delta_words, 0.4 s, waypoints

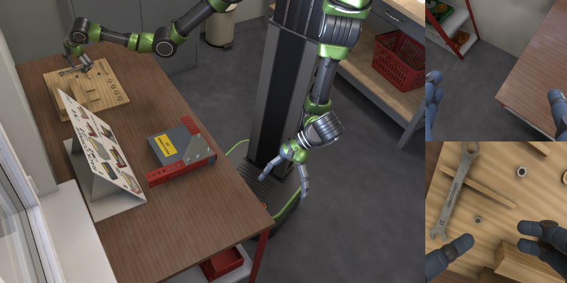R -555 1163 1465, 2 100 -4, 88 -3 -47, 48, tips 0 -34 132, 12 32 133, -12 31 132. L 269 1037 754, -27 77 -59, -84 11 52, 126, tips 0 75 145, 12 -74 147, -12 -74 147. Base. Camera 1229, 3 74 67, 100 -4 0

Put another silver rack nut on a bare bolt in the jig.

R left 28 down 20 away 7 tipaway 2 ccw 9 tipleft 1 close 25t500513498i500488498m500489498 L right 0 tipaway 0 B500500500
